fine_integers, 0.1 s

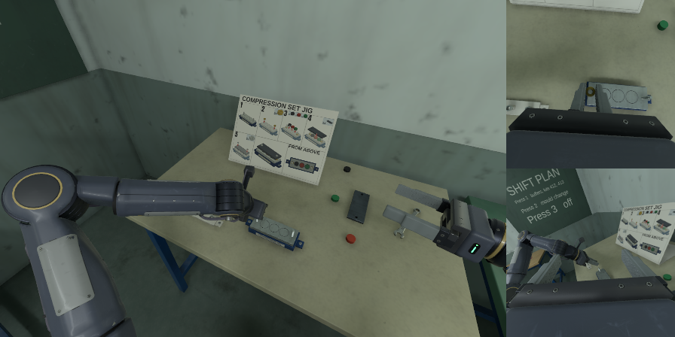R 340 -257 330, 62 78 -7, 73 -61 -29, 110. L 498 21 98, 54 -24 -81, -40 -92 0, 17. Base. Camera 56 3 645, 76 4 -65, 5 -100 0
34040,-25708,33024,-17831,-5529,-14415,11000,49828,2061,9764,28103,-5863,9200,1667,0,0,0

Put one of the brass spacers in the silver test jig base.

34024,-25707,33027,-17825,-5542,-14424,11000,49546,1156,9077,28041,-5963,9186,1181,-1,-4,-2
